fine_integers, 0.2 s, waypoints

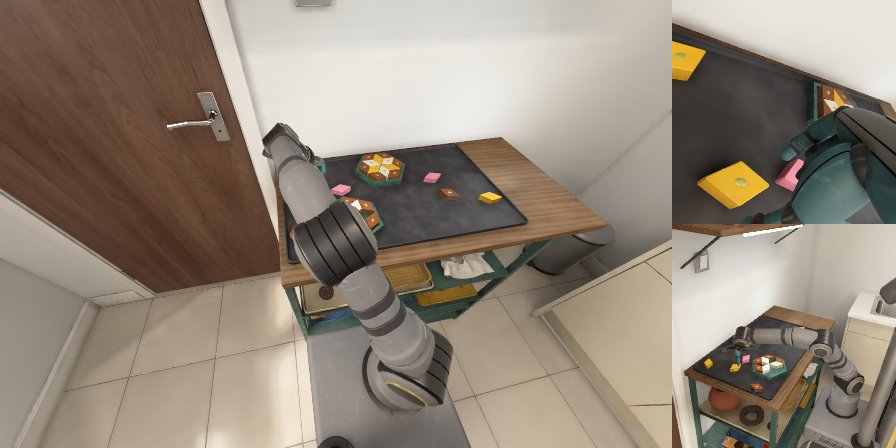R 563 103 64, -1 0 -100, 66 -75 0, 37, tips 12 5 104, 12 73 105, 6 36 62. Base. Camera 15 145 528, 62 -12 -77, -19 -98 0
56254,10328,6435,-29424,-11002,112,3689,1233,508,10423,1207,7272,10522,567,3642,6236,0,0,0

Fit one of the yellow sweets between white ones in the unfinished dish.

57214,10631,5896,-29076,-12026,8,3668,1243,561,10424,1209,7293,10522,569,3644,6248,2,5,0
